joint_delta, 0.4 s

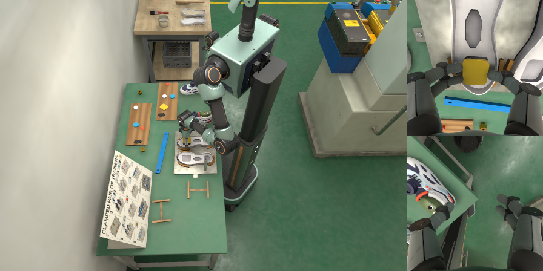R joints 1 0 109 0 -110 91, 412 -239 1002, 0 0 -100, -1 -100 0, 77, tips 0 -48 145, 12 47 146, -12 46 147. L joints -44 15 122 11 -77 -41, 174 283 902, 0 0 -100, -66 75 0, 38, tips 0 28 130, 12 -27 131, -12 -27 131. Torso joints 928. Base. Camera -447 911 2323, 33 -43 -84, -77 -64 2

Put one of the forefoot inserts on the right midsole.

R500500500500500500499t500500500i500500500m500500500 L506492481496512492485t500498499i500502499m500502500 B500500500
